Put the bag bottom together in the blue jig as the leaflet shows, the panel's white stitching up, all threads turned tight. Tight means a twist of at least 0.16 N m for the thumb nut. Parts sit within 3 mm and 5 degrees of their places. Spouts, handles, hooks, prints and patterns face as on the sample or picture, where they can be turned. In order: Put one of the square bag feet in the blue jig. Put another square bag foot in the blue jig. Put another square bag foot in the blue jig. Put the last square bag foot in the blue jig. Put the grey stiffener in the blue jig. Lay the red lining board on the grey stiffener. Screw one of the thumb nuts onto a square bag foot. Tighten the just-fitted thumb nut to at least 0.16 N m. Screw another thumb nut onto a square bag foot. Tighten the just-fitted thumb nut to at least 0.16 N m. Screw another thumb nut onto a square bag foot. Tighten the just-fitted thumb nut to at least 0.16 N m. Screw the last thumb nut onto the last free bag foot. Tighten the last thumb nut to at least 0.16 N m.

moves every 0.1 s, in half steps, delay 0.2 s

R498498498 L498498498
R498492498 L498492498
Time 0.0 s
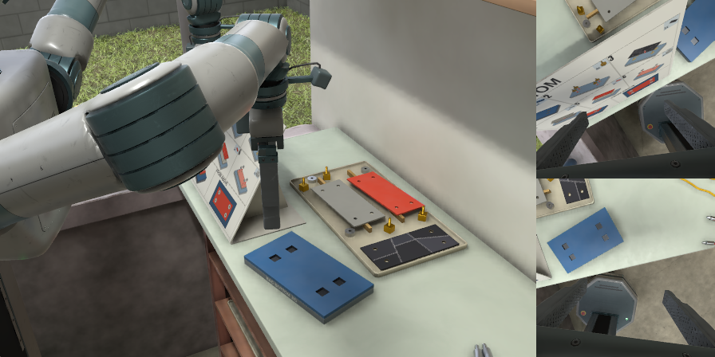C531 R493632452500600500502500400128e470559370 L459642564500600500503500400128e404548624

R498478498e502484500 L498478498e504480499
R498460500e502464500 L498460500e504462499
R496444499e502448500 L498442500e504444499
R497440497e502442500 L497438497e504438499
R497444497e502444500 L497442497e507440497
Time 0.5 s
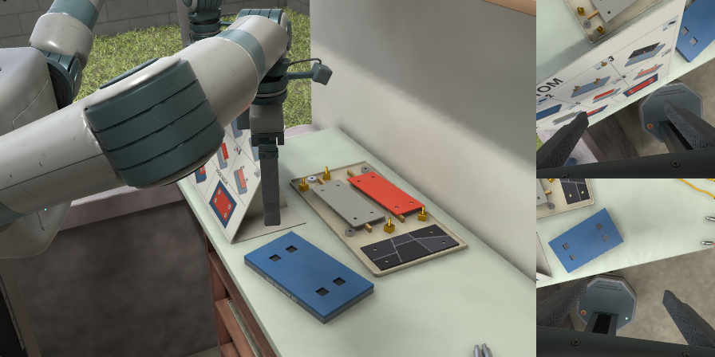C531 R493629452500600500502500400128e470556370 L460639564500600500503500400128e404546623

R498458498e502458500 L497458497e507454497
L498476498e507474497
hold
hold
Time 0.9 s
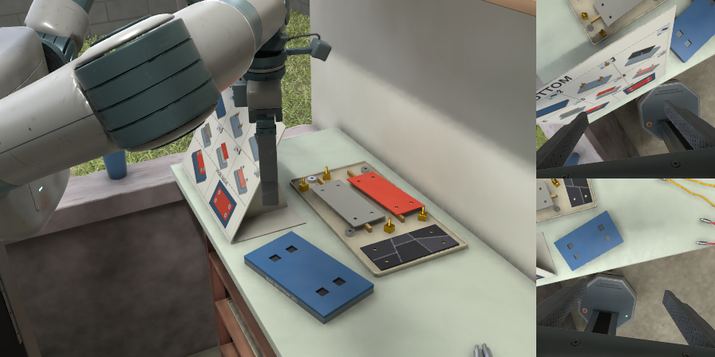C531 R493621452500600500502500400128e470547370 L459630564500600500503500400128e404537623

hold
hold
hold
hold
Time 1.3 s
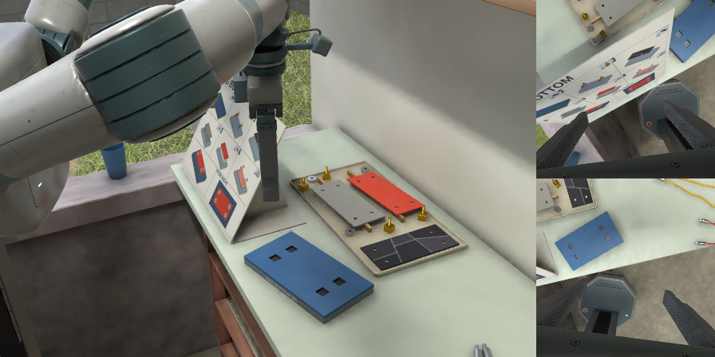C531 R493620452500600500502500400128e470546370 L460629564500600500503500400128e404536623

B500500494
B499499483
B498499468
B498498455
B498498444
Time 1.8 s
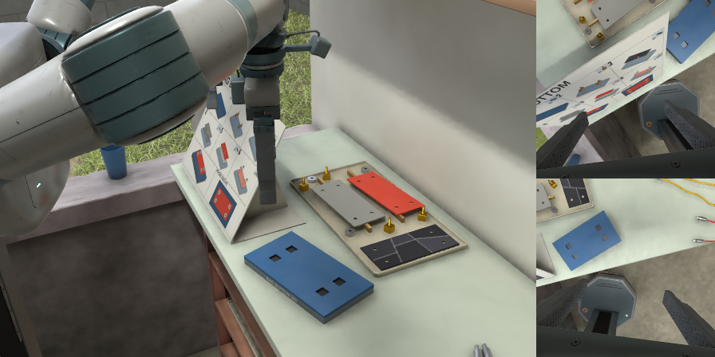C531 R492620449500600500499500400128e468546368 L462629562500600500500500400128e407536623

B497498435
B496498427
B496498422
B496497421
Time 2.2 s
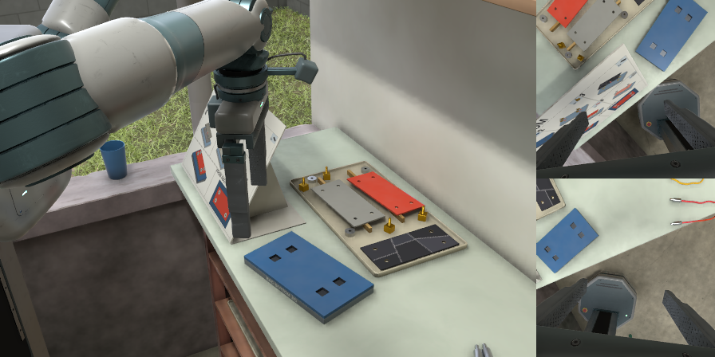C531 R485620426500600500483500402128e450546353 L474629543500600500483500401128e428536614

B496497422
B497497425
B497498430
B497498439
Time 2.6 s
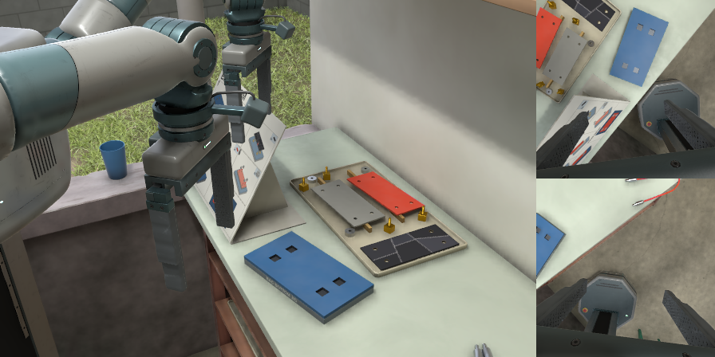C531 R470620400500600500461500408128e419546336 L485629516500600500461500408128e455536595

B497498450
B498499462
B499499475
hold
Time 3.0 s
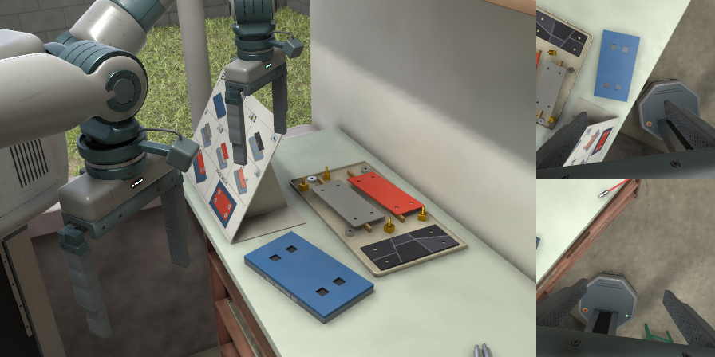C531 R455620383500600500447500415128e392546328 L489629495500600500447500415128e474536576

hold
hold
hold
hold
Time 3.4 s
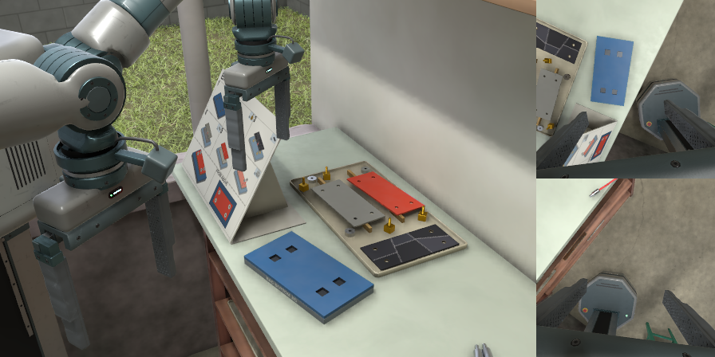C531 R452620380500600500444500417128e385546327 L489629491500600500444500417128e478536571

hold
hold
hold
E502500
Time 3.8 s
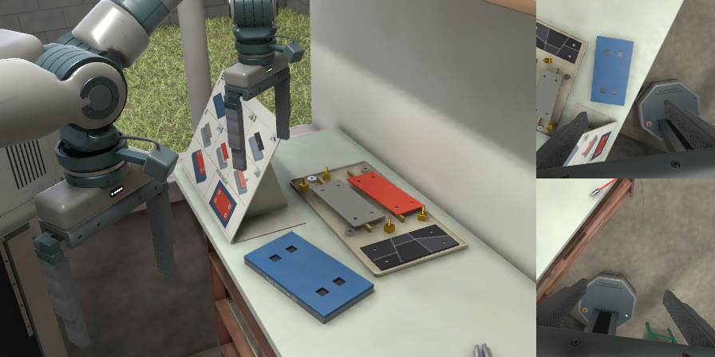C531 R452620380500600500444500417128e386546327 L489629491500600500444500417128e478536571

E519499
E548498
E584496
E611495
E623494
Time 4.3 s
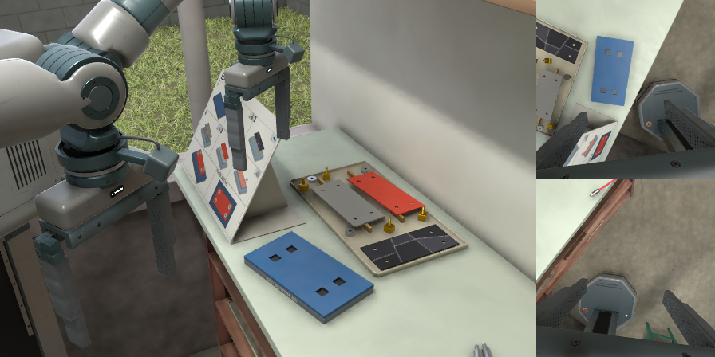C531 R452620380500600500444500417128e386546327 L489629491500600500444500417128e478536571

E615494
E588495
E553497
hold
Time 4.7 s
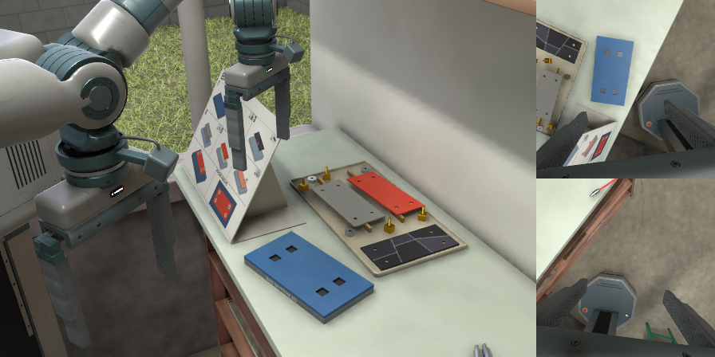C531 R452620380500600500444500417128e386546327 L489629491500600500444500417128e478536571

hold
hold
hold
hold
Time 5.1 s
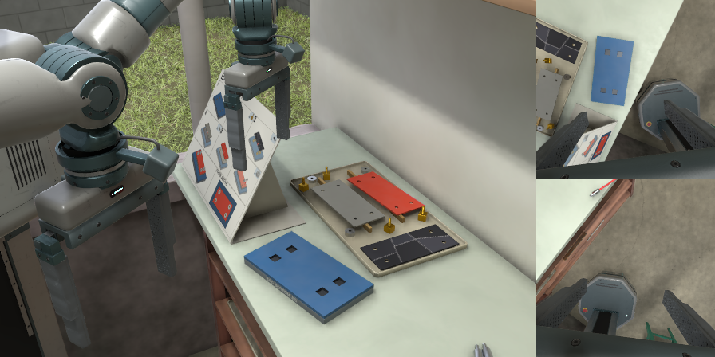C531 R452620380500600500444500417128e386546327 L489629491500600500444500417128e478536571

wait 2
L499498502
L503496503498496499500
L510496508499492497500
L519496513497488497500e492504512
L526496517497486497500e490506518
L533494521495482496500e486510523
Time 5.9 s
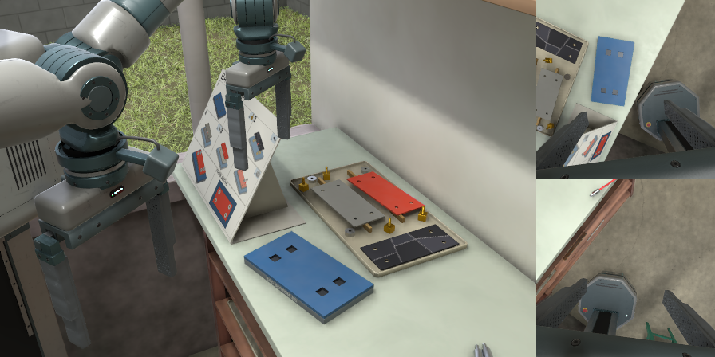C531 R452620380500600500444500417128e386546327 L490629491500600500446500416128e478536572

L540494526495478496500e486516529
L546494532493474496500e482518534
L553496538493470496500e481524538
L556498546493468496500e478526541
